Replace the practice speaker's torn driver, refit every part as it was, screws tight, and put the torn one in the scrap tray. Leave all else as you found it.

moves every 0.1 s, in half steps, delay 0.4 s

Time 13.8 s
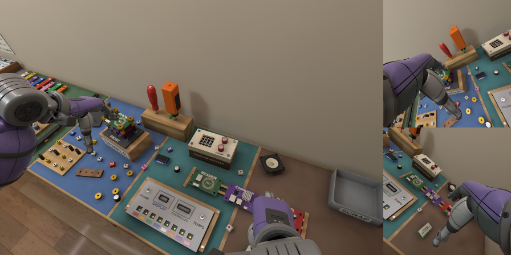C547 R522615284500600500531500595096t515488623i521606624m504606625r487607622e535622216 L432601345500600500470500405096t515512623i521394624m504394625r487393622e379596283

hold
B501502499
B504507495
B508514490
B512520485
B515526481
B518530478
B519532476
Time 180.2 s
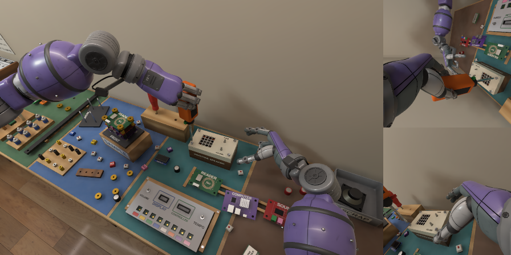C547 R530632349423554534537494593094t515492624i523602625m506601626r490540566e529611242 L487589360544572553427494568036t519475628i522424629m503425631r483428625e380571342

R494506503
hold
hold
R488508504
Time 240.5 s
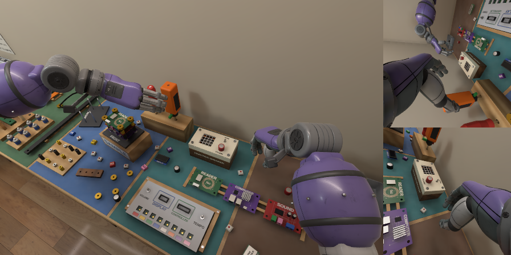C547 R544632335500600500477500597030t515525624i523569626m506570625r490540566e544596240 L461598369540570559416503554080t515501624i521406625m504406626r487405622e353570331

R537532473500510498500
R524530485500508498500
R509516495
hold
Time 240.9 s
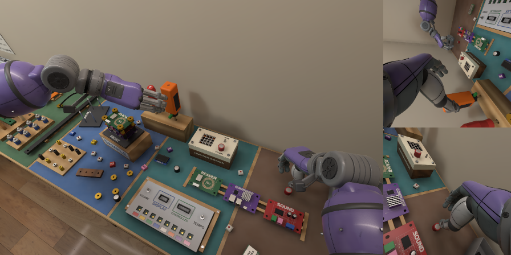C547 R559640325500600500491500600030t515525624i523569626m506570625r490540566e546595230 L461598369540570559416503554080t515501624i521406625m504406626r487405622e353570331

R500502500
hold
R498502500
R490510499
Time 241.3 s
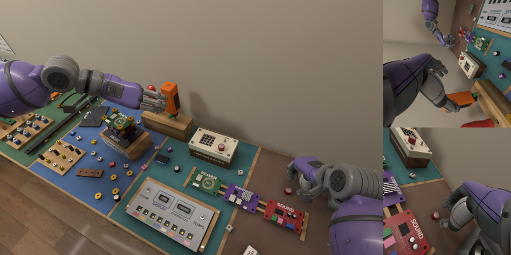C547 R562644323500600500495500600030t515525624i523569626m506570625r490540566e545596228 L461598369540570559416503554080t515501624i521406625m504406626r487405622e353570331

R482520498
R484524498500500502500
R490524497
R496524499
R500522500
R500514500
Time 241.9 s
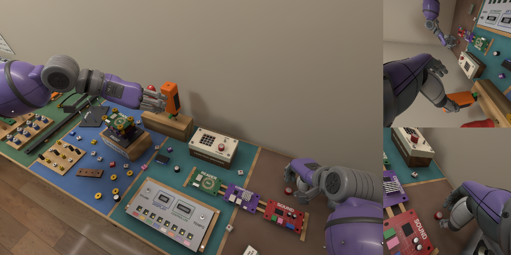C547 R560647323500600500495500600030t515525624i523569626m506570625r490540566e544598228 L461598369540570559416503554080t515501624i521406625m504406626r487405622e353570331

hold
hold
hold
Rt500504500i500494500m500496500
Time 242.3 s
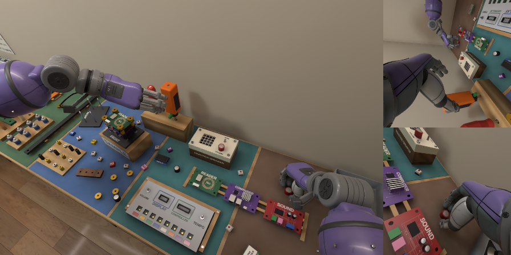C547 R559652323500600500495500600030t515525624i523569626m506570625r490540566e543599228 L461598369540570559416503554080t515501624i521406625m504406626r487405622e353570331

hold
Rt500504500i500494499m500495500
Rt500503500i500494499m500495500
Rt500503500i500495500m500495500
Rt500503500m500495500
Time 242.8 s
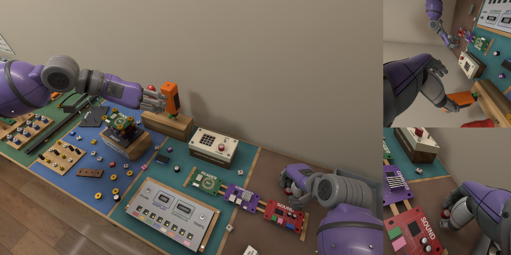C547 R559652323500600500495500600024t515527624i523565626m506567625r490540566e543599228 L461598369540570559416503554080t515501624i521406625m504406626r487405622e353570331

Rt500504500i500496500m500495500
Rt500499500i500495500m501500500
Rt500503499i500498499m500499499
Rt501511497i499496498m500496498r500500499
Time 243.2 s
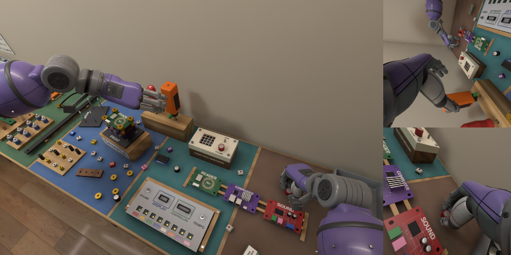C547 R559652323500600500495500600015t515530624i524559626m506561625r490540566e543599228 L461598369540570559416503554080t515501624i521406625m504406626r487405622e353570331

Rt502518495i499495498m499492497r500500497
Rt502514496i499495498m499494497
Ri499494498m499493497r500500497
Rr500500497
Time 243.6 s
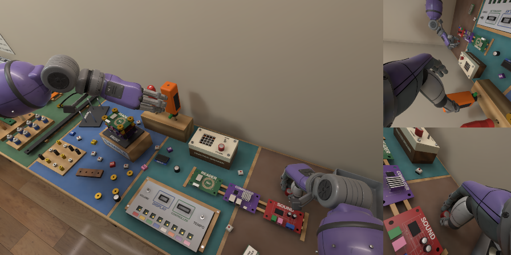C547 R559652323500600500495500600014t515530624i524557625m506560625r490540566e543599228 L461598369540570559416503554080t515501624i521406625m504406626r487405622e353570331

Rt500512497
Ri498493498r500500497
Rt500513496r500501497
R500490502
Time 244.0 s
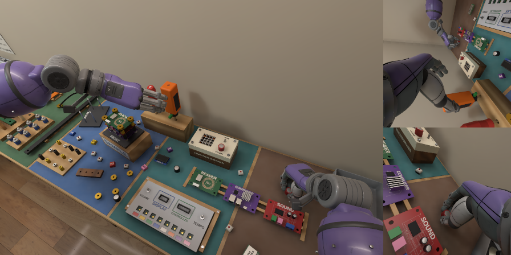C547 R559652323500600500495500600011t516532624i524557625m506560625r490540562e543599228 L461598369540570559416503554080t515501624i521406625m504406626r487405622e353570331

R498472502t501514495r500501498
R489460509500496500500i499493497m500493497r500501498
R477462523500490500500t501515495
R459464540500484500500m500492497r500501499
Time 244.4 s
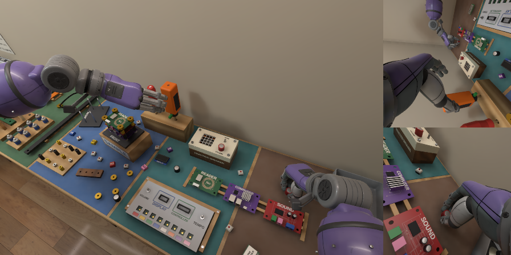C547 R559651323500600500495500600011t515532624i523557625m505560625r490541558e543599228 L461598369540570559416503554080t515501624i521406625m504406626r487405622e353570331

R440466554500480500500r500501499
R431466563500476500500
R428464568500474500500t501516495i498492498
R428464568500474500500
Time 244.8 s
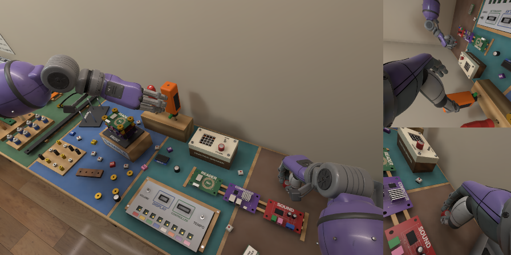C547 R553643328500600500488500599011t515532624i524557625m505560625r490542556e544598232 L461598369540570559416503554080t515501624i521406625m504406626r487405622e353570331

R426464568500474500500i498492497
R426464566500474500500t501517494m500491496
R428466566502474500500
R433472561502476500500
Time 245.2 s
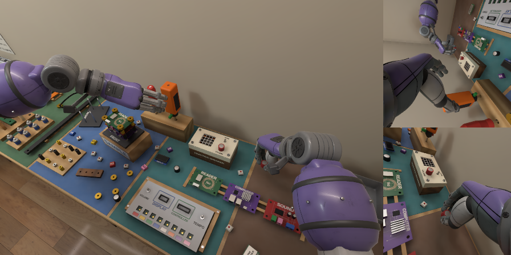C547 R538635342500600500469500595011t515533624i523557626m505560625r490543555e541597247 L461598369540570559416503554080t515501624i521406625m504406626r487405622e353570331

R446482549500482500500
R460498537500486500500
R478518521500492500500
R491522509
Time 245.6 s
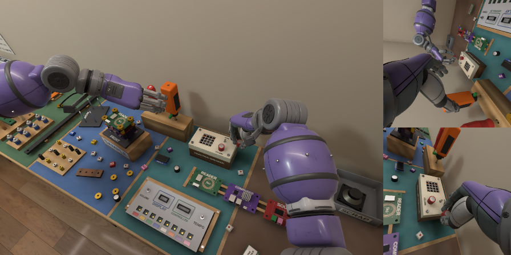C547 R522628356500600500452500587011t515533624i523557625m506560625r490543555e534593264 L461598369540570559416503554080t515501624i521406625m504406626r487405622e353570331

hold
R500502500
Rt500516495
hold
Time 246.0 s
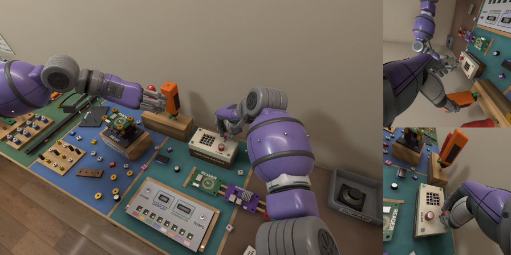C547 R516630361500600500446500584011t515533624i523557625m506560625r490543555e530592270 L461598369540570559416503554080t515501624i521406625m504406626r487405622e353570331

R500502500
R500508500
R498510500
R498510500
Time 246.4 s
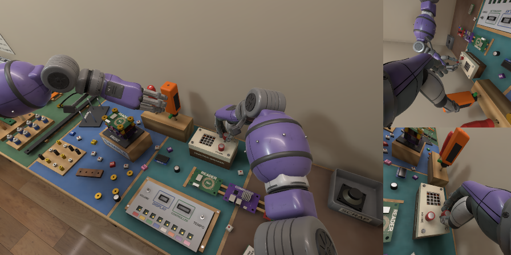C547 R516630361500600500446500584011t515533624i523557625m506560625r490543555e530592270 L461598369540570559416503554080t515501624i521406625m504406626r487405622e353570331

R500508500
R500508498500498500500
hold
R500502500
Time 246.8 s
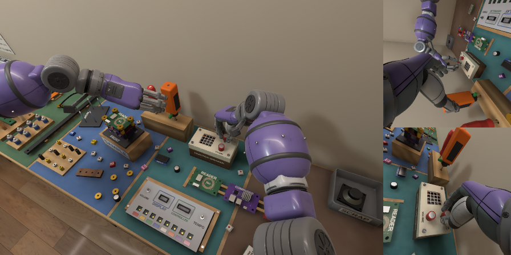C547 R516632361500600500446500584011t514532624i523557625m506559625r490543555e529593270 L461598369540570559416503554080t515501624i521406625m504406626r487405622e353570331

hold
hold
R500504500t501513496i499494498m500493497
R500508500t500504499i500498499m500498499
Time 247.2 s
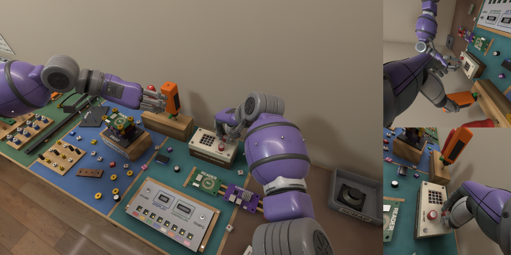C547 R516633361500600500445500584011t514532624i523557625m506560625r490543555e529593270 L461598369540570559416503554080t515501624i521406625m504406626r487405622e353570331

Rt500499500i500501500m500501500
Rt500499500i500501500m500501500
Rt500498500i500502500m500502500
Rt500498500i500502500m500502500
Rt500494500i500508500m500506500r500499502
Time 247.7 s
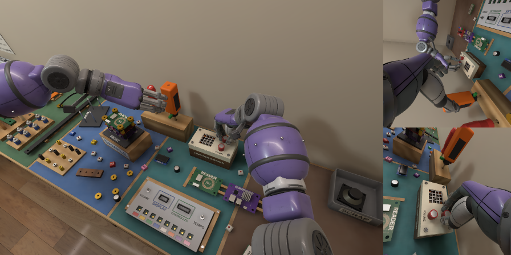C547 R516634361500600500445500584013t514531624i524558625m506561625r490543555e529593270 L461598369540570559416503554080t515501624i521406625m504406626r487405622e353570331

Rt501494500i500510500m500507500r500499505
Rt501496500r500497506
Rr500498506
R500498500m501501500r500499505
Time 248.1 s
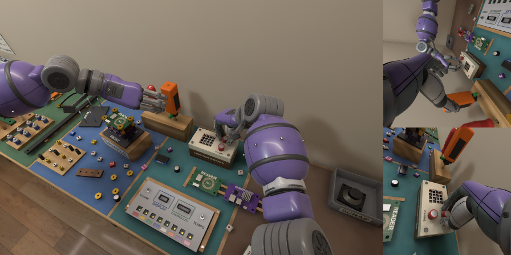C547 R516634361500600500445500584019t514528624i524561625m506564625r490543556e529593270 L461598369540570559416503554080t515501624i521406625m504406626r487405622e353570331

R500488500r500500504
R500478502
R499478506
R495484511r500500501
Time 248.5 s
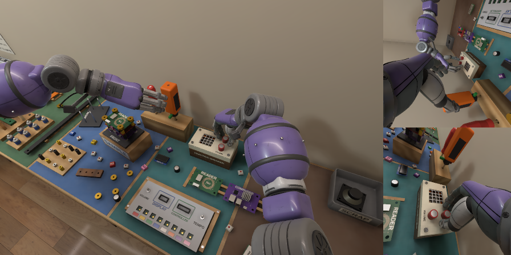C547 R516634361500600500445500584030t515524624i524569625m506569625r490540563e529593270 L461598369540570559416503554080t515501624i521406625m504406626r487405622e353570331

R490492517
R487498524
R490506519
R495512509
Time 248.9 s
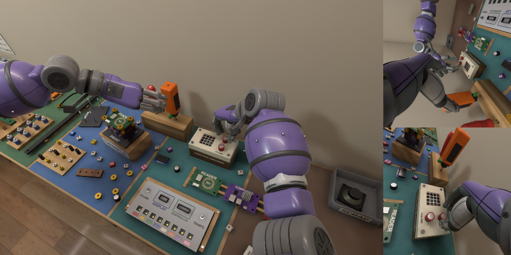C547 R516630362500600500445500584030t515524624i524569625m507569625r490540566e529591271 L461598369540570559416503554080t515501624i521406625m504406626r487405622e353570331

R498516502
R500520500
R500528500
R500532500
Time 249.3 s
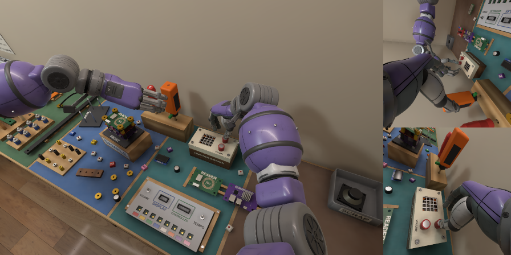C547 R513631366500600500445500584030t515524624i524569625m507569625r490540566e526590275 L461598369540570559416503554080t515501624i521406625m504406626r487405622e353570331

R500532498t499502501
hold
Rt499503501
hold
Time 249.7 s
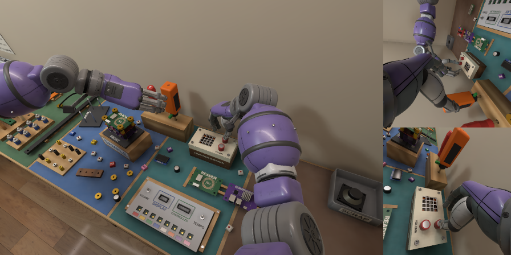C547 R513631366500600500445500584032t516522624i524569625m507569625r490540566e525590275 L460598369540570559416503554080t515501624i521406625m504406626r487405622e353570331

R501530496t499504500
R501516496
R501498496t499504500
R505478493
R511458489
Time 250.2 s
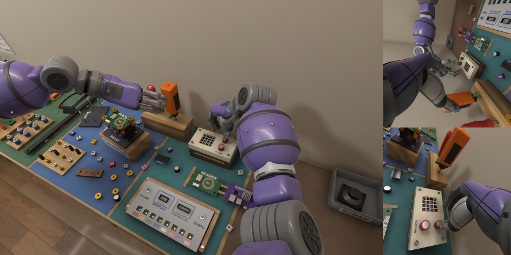C547 R513631366501600499445501584032t515523625i524569625m507569625r490540566e525590276 L460598369540570559416503554080t515501624i521406625m504406626r487405622e353570331

R516456480t500499500
R517464478t500498500
R510484487
hold
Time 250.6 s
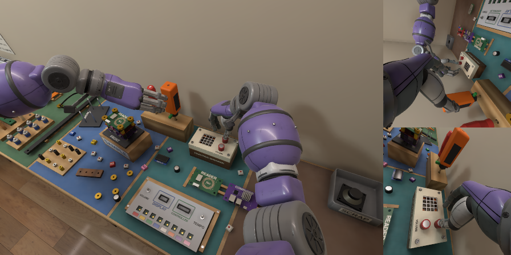C547 R514628365500600499445501584028t515527625i524569625m507569625r490540566e528589274 L461598369540570559416503554080t515501624i521406625m504406626r487405622e353570331

R500500500
hold
hold
hold
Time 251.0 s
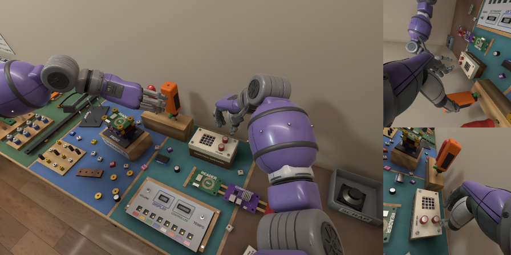C547 R517622362500600500445500584030t514525625i524569625m507569625r490540566e531589272 L461598369540570559416503554080t515501624i521406625m504406626r487405622e353570331

hold
hold
hold
hold
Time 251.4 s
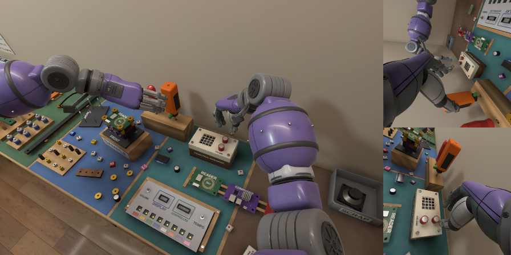C547 R517622362500600500445500584030t514525625i524569625m507569625r490540566e531588272 L461598369540570559416503554080t515501624i521406625m504406626r487405622e353570331

hold
hold
hold
hold
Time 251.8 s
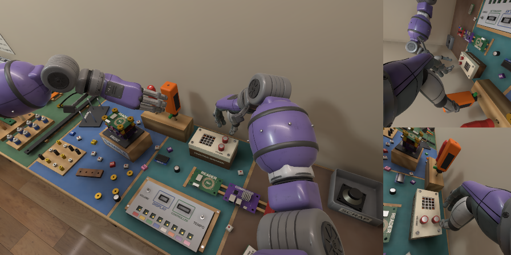C547 R517622362500600500445500584030t514525625i524569625m507569625r490540566e531588272 L461598369540570559416503554080t515501624i521406625m504406626r487405622e353570331

hold
hold
hold
hold
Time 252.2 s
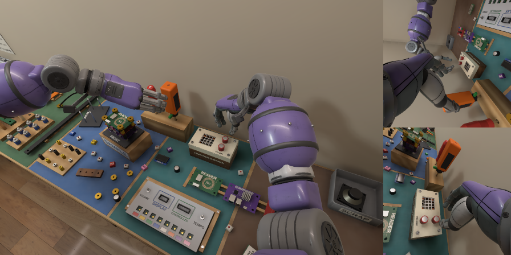C547 R517622362500600500445500584030t514525625i524569625m507569625r490540566e531588272 L461598369540570559416503554080t515501624i521406625m504406626r487405622e353570331

done
